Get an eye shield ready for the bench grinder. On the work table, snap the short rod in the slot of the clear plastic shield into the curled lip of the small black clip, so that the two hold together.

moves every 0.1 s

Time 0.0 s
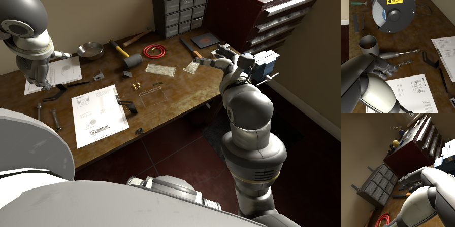C560 R529560334434513574575509565081t513490603i518589604m503590605r489590602l476588586e561610236 L421565326491577563577465553081t513510603i518411604m503411605r489410602l476412586e377522274

hold
R500495499e487499497 L500496499e500490498
R499486498501500500500e468493493 L499488498501500500500e502465494
R499476497502500500500e457484491 L499478497502500500500e505441491
R499472497e457477493 L499472497e508435491
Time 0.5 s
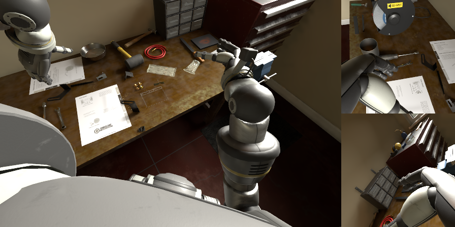C560 R531557338434511574575508566081t513490603i518589604m503590605r489590602l476588586e552612239 L422563330491576565577464552081t513510603i518411604m503411605r489410602l476412586e379513277

R500473499e462474496 L500473499e510440492
R500479502e471474496 L500478501e511449494
R500483502e476474495 L500481501e511455496
R501484501499500500500e475474494 L501482501499500499500e512457498
R501488501e476474492 L501487502e513460501
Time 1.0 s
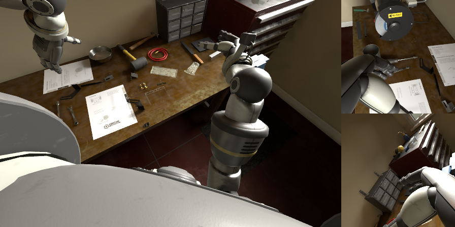C560 R533558349434512574575508566081t513490603i518589604m503590605r489590602l476588586e538610247 L425563341491576564577464553081t513510603i518411604m503411605r489410602l476412586e388497285

R501497502498500500500e478481492 L500495503499500500500e512471504
R500503502e486491496 L500501501
hold
hold
L500498500500500500500
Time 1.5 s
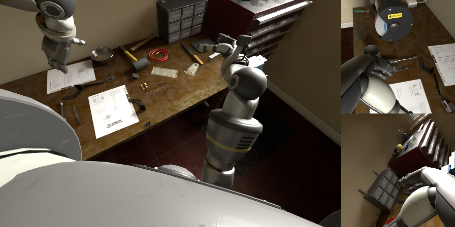C560 R534561352434513574575509566081t513490603i518589604m503590605r489590602l476588586e533608247 L425566343491577563577465553081t513510603i518411604m503411605r489410602l476412586e392493288

hold
Lm500503500
Li498500500m500520498r500513501l500504502
Li496500500m501543483r500537494l502524506
Li495500500m502548463r502553471l505549493
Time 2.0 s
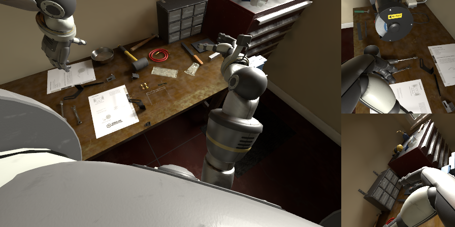C560 R534561352434513574575509565081t513490603i518589604m503590605r489590602l476588586e533608247 L425566343491577563577465553071t513510603i515411604m504442598r489434601l477426591e392493288

Lm501531462r502542456l506551470
Lm501512475r502521462l504531460
hold
Lm500501496l500500489
Lt500499500i500501500m500501497r500500496l500499496
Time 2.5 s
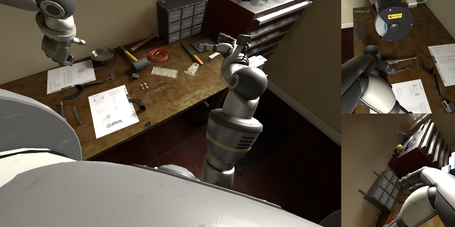C560 R534561352434513574575509565081t513490603i518589604m503590605r489590602l476588586e533608247 L425566343491577563577465553060t513510603i513413604m505463564r491467558l482468552e392493288

L500503498499499498500t500496501i500505501
L500507495498498496500t500493501i500508498
L500507496498498496500t500491498i500508493
Lt500489493i500508490
Lt500489488i500507487
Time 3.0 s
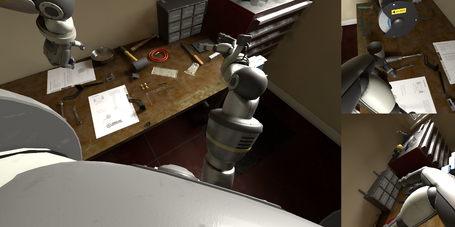C560 R534561352434513574575509565081t513490603i518589604m503590605r489590602l476588586e533608247 L425568342493579561574463556040t513498601i513427598m505464563r491466556l482467550e390495287

Lt500490488i500508491
Lt500496493i500503495
Lt500496497i500503499
L500501499500500499500t499499500i500502500
L501505497499499497500t500494500i501507498m500500498r500500499l501500499
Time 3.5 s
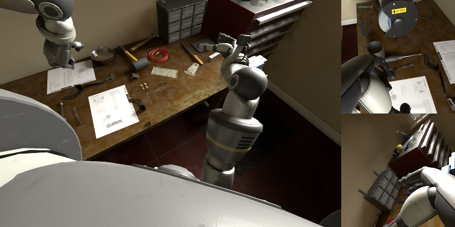C560 R534561352434513574575509565081t513490603i518589604m503590605r489590602l476588586e533608247 L425568342494579561574462556029t513490592i513433592m505464563r491466556l482467550e390495287

L502511493497497493500t500499499i500501500m500500499r501500500l501500500e497503497
L503518489496494489500t500498500i500502500r501500500e496503495
L505523486495492485500t500500499i499497501m500500501r500500501e493507493
L509528482493490481500i500498500e490511491
L513530479492487477500r499500500e489514490
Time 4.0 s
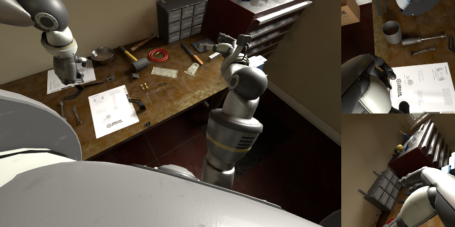C560 R534561352434513574575509565081t513490603i518589604m503590605r489590602l476588586e533608247 L429580334508584554553451569026t513488591i513434591m505464562r492466556l483467550e387498284

L519532477492484474500e488517489
L525531476491481471500e487519488
L530529476490478469500e487522488
L534525480490474468500e488524488
L538522484490471467500e489526490
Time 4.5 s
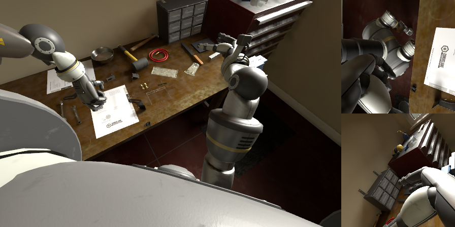C560 R534561351434513574575509565081t513490603i518589604m503590605r489590602l476588586e533608247 L446595322534580549491451587027t513488590i513433591m505464562r491466556l482467550e380509278

L539518489490469467500e491528491
L537514493489467469500e492530491
L535513497487465471500e495531494
L531513503486464474500e497529498
L525515505485464478500e498530501
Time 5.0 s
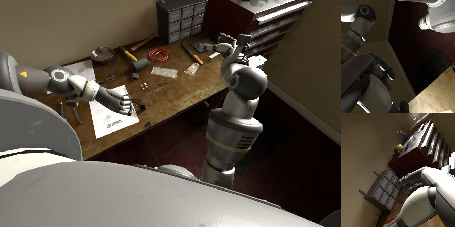C560 R534561352434513574575509565081t513490603i518589604m503590605r489590602l476588586e533608247 L464603321540572557423493563027t513488590i513433591m505464562r491466556l482467550e377525275

L519518504484465482500
L515521505483467486500
L511524503483469490500
L508526499483472493500
L505526497484475496500
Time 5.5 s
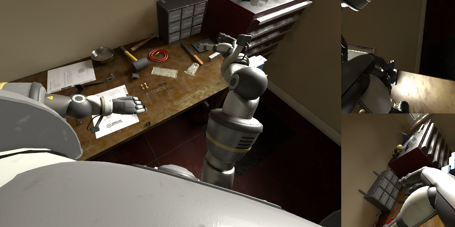C560 R534561352434513574575509565081t513490603i518589604m503590605r489590602l476588586e533608247 L470616322524582552403524508027t513488590i513433591m505464562r491466556l482467550e378540276

L503525496485479499500
L501524492487482500500e505513507
L499521491489486501500
L499516493491489501500
L499512494493492502500
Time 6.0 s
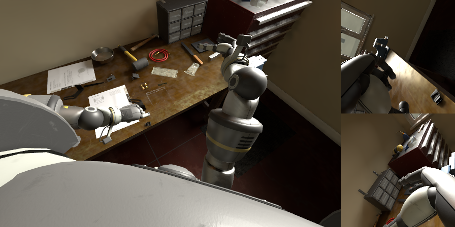C560 R534561352434513574575509565081t513490603i518589604m503590605r489590602l476588586e533608247 L470627318511592538405521476027t513488590i513433591m505464562r491466556l482467550e380547279

L499507496496496501500
L499503498
hold
hold
L502504502497499501500
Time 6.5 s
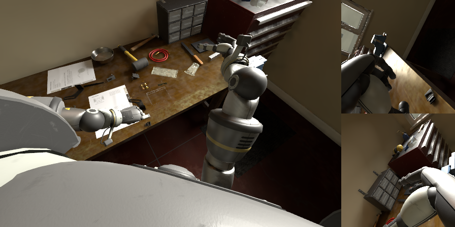C560 R534561352434513574575509565081t513490603i518589604m503590605r489590602l476588586e533608247 L469629317509593536406520473027t513488590i513433591m505464562r491466556l482467550e381548279

L503509504494499502500
L504514506491500503500
L504517507489500503500
L506520507488500503500
L506521507487500503500
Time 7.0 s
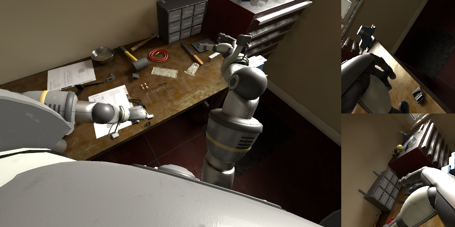C560 R534561352434513574575509565081t513490603i518589604m503590605r489590602l476588586e533608247 L472638320504598518405510470027t513488590i513433591m505464562r491466556l482467550e385552286

L505520507487500503500e517502528
L504519507488500503500
L504518506491500503500
L503517504493499502500
L501516502
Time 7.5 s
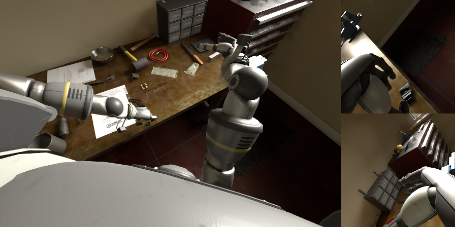C560 R534561351434513574575509565081t513490603i518589604m503590605r489590602l476588586e533608247 L473647322500600501405500468027t513488590i513433591m505464562r491466556l482467550e393553299

L501513501
L500508499
hold
hold
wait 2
L501501502
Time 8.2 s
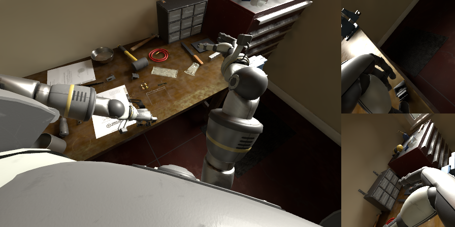C560 R534561351434513574575509565081t513490603i518589604m503590605r489590602l476588586e533608247 L473650322500600500405500468027t513488590i513433591m505464562r491466556l482467550e395555299

L502502503
L502503503
L501503501
L500503500
L500503500
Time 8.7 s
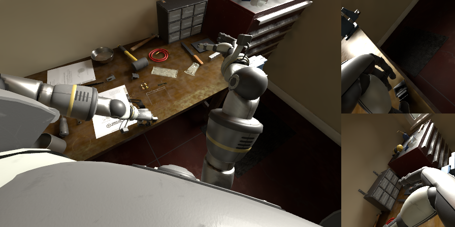C560 R534561351434513574575509565081t513490603i518589604m503590605r489590602l476588586e533608247 L474652323500600500405500468027t513488590i513433591m505464562r491466556l482467550e396556300

L500503500
L500503500
L500503500
L500503500
L500503500
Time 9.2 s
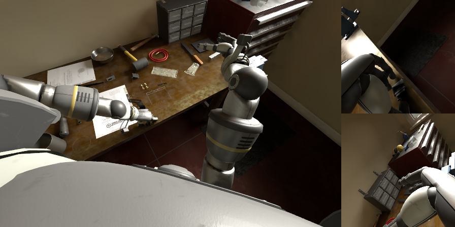C560 R534561352434513574575509565081t513490603i518589604m503590605r489590602l476588586e533608247 L474653324500600501405500468026t513488590i513434591m505464562r491466556l482467550e396557300

L500500500
hold
Li499500501
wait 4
L499501500t500498500i500501500
L500502500t500497500i500503499m500500499r500500499l500500499
Lt501494499i501506498m500500497r500500497l500500498
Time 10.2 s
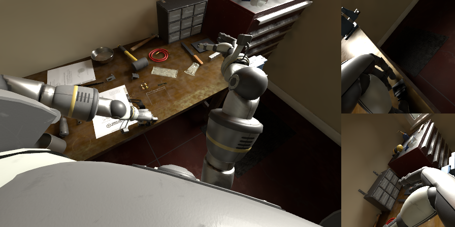C560 R534561351434513574575509565081t513490603i518589604m503590605r489590602l476588586e533608247 L474653323500600501405500468024t513486590i513435591m505464562r491467555l482467550e396557300

Lt501494499i501507498
Lt501494499i501506499m500500497l501500498
Lt501496500i501504500m500500497r500500498l501500498
L500500500t500496500i500504500r500500498
Lt500496500i500504500m500500497r500500498l500500498
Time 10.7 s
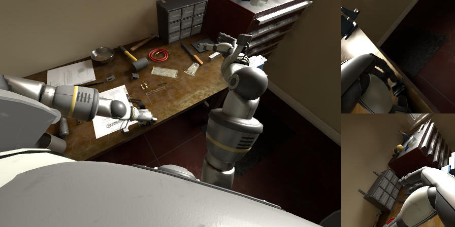C560 R534561351434513574575509565081t513490603i518589604m503590605r489590602l476588586e533608247 L474653323500600500405500468014t514480590i514442590m505464557r492467552l483467547e396557300

Lt500495499i500505499r500500498l500500498
Lt501494499m500500497r500500498
L500500500i501506499r500500498l500500498
L500494500500499500500m500500498r500499498
L500487500500497500500t501494498i501507498m500499498l500499498
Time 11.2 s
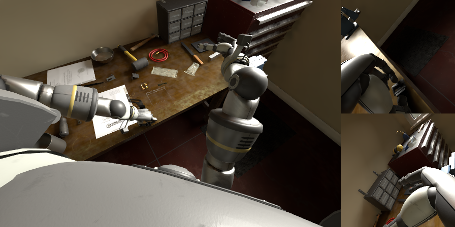C560 R534561351434513574575509565081t513490603i518589604m503590605r489590602l476588586e533608247 L474651323500600501406500467014t514479590i514442591m505463554r492466549l482467544e396557300

L500481500500493500500t500493498
L501479501500489500500
L503479506502486498500r500499499l500499499
L506481512505484496500
L509487518508484495500
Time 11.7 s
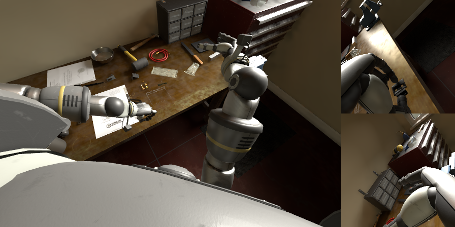C560 R534561351434513574575509566081t513490603i518589604m503590605r489590602l476588586e533608247 L476641327503600505416506446014t514479591i514442591m505463553r492465547l482465543e391557293

L512492523511486493500
L513495526513487492500i501507497r500499499
L513497527513488493500
L514497527513488493500
L515497527513488492500e514527493
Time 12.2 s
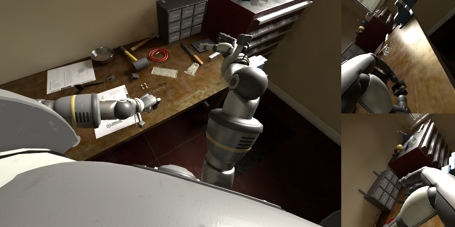C560 R534561351434513574575509565081t513490603i518589604m503590605r489590602l476588586e533608247 L483638342512595529433530432014t514479591i514442591m505463553r492464547l482465542e394569288

L515497527512487492500
L516498530510486493500
L518500533503485496500
L519501536496485499500
L518501535490486500500
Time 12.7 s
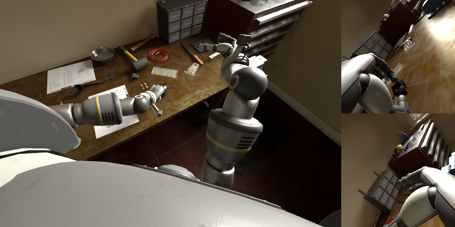C560 R534561352434513574575509565081t513490603i518589604m503590605r489590602l476588586e533608247 L492638360510592538455538419014t514479591i514442591m505463553r492464547l482465542e407582290

L516502531487487501500
L515502530486488502500e531499530
L515503529485488502500e533497529
L515503530485488502500e536497526
L515503529486488501500e539497524
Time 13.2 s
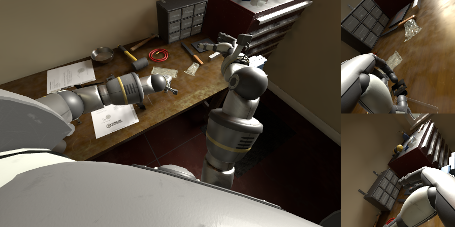C560 R534561351434513574575509565081t513490603i518589604m503590605r489590602l476588586e533608247 L500640375502599513475513404014t514479591i514442591m505463553r492464547l482465542e424583305

L513506526488486501500
L510510522490485501500
L507514514493484500500
L504516506497484500500
L501517501499485501500
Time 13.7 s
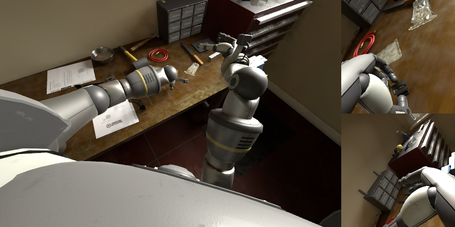C560 R534561351434513574575509565081t513490603i518589604m503590605r489590602l476588586e533608247 L504647382500600499503499400014t514479591i514443591m505463553r492464547l482465542e442584311

L500516501500487500500
L500513501500490500500
L500510500500492500500
L500507500501494500500
L500505499501496500500t500495498i501506498
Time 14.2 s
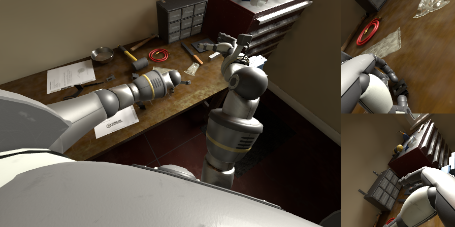C560 R534561351434513574575509565081t513490603i518589604m503590605r489590602l476588586e533608247 L504652383500600500519500402014t514479591i514443591m505463553r492464547l482465542e449587309

Lt500498500i500502500
L500502500t500501500i500499500
hold
Lt500501500i500498501
Lt500501500
Lt499504500i499496500
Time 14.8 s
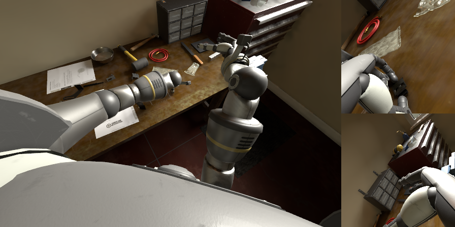C560 R534561351434513574575509565081t513490603i518589604m503590605r489590602l476588586e533608247 L504653383500600500520500402016t514480591i514441591m505463553r492464547l482465542e450587309

Lt499506501i499495500
Lt499504500i499495500
Li500498500
hold
Li500501500
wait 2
L500493500499499500500
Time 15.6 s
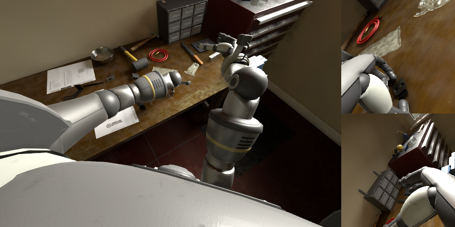C560 R534561351434513574575509565081t513490603i518589604m503590605r489590602l476588586e533608247 L504653383500600500520500402023t513485591i514437591m505463553r492464547l482465542e450587309

L498485499500497500500
L490482497502494499500t501500500m500501504r500500502l500501503e484497501
L480486493505492498500m500501506r500501503
L469491490507492497500m500502506r500502506l501502505
L462496488506492497500m500500505l500501502
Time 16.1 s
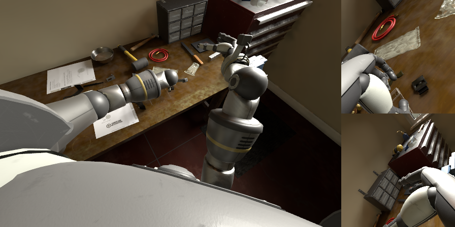C560 R534561351434513574575509566081t513490603i518589604m503590605r489590602l476588586e533608247 L496646380503600506530505405022t513485591i514437591m505464558r492465550l482466545e439587307

L460500489501492499500i500499500m500500504
L464502490496493500500m500499503r500500502l500500501
L471502492493494501500r500500502
L476502494493495501500e487493500
L481502495494496501500r500500502l500500501
